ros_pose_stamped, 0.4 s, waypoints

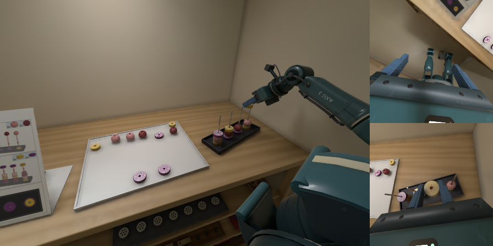R 380 -673 177, 70 -10 -71, -14 -99 0, 36. L 375 181 324, 0 0 -100, 0 -100 0, 110. Base. Head -41 31. Camera 97 -59 446, 65 -56 -51, -66 -76 0
right_pose: {position: {x: 0.3801, y: -0.6729, z: 0.1769}, orientation: {x: 0.921, y: -0.066, z: 0.383, w: 0.027}}
right_gripper: {position: 0.0356}
left_pose: {position: {x: 0.3753, y: 0.1808, z: 0.3235}, orientation: {x: -1.000, y: -0.001, z: 0.000, w: 0.000}}
left_gripper: {position: 0.1100}
base: {forward: 0.0000, left: 0.0000, turn_left: 0.000}
head: {pan: -0.715, tilt: 0.540}

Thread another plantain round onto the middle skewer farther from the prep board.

right_pose: {position: {x: 0.4056, y: -0.6760, z: 0.1701}, orientation: {x: 0.921, y: -0.066, z: 0.383, w: 0.028}}
right_gripper: {position: 0.0278}
left_pose: {position: {x: 0.3754, y: 0.1807, z: 0.3235}, orientation: {x: -1.000, y: -0.001, z: 0.000, w: 0.000}}
base: {forward: 0.0001, left: 0.0000, turn_left: 0.000}
head: {pan: -0.714, tilt: 0.540}
